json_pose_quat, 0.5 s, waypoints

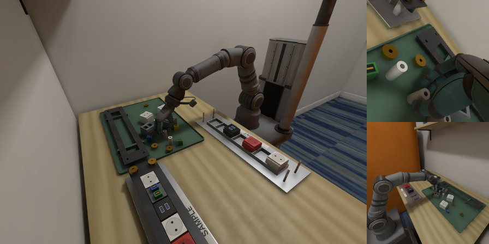R 587 24 39, 0 0 -100, 99 11 0, 20, tips 13 23 104, 17 56 105, 4 55 105. Base. Camera 790 554 453, -40 -73 -55, -87 50 -3
{"arm": {"position": [0.587, 0.024, 0.039], "rotation": [0.001, 0.667, 0.745, -0.003], "gripper": 0.020, "thumb": [0.013, 0.023, 0.104], "index": [0.017, 0.056, 0.105], "middle": [0.004, 0.055, 0.105]}, "base": [0.000, 0.000, 0.000]}

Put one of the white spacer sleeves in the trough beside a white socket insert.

{"arm": {"position": [0.587, 0.025, 0.037], "gripper": 0.006, "thumb": [0.013, 0.029, 0.104], "index": [0.017, 0.048, 0.105], "middle": [0.004, 0.046, 0.105]}}
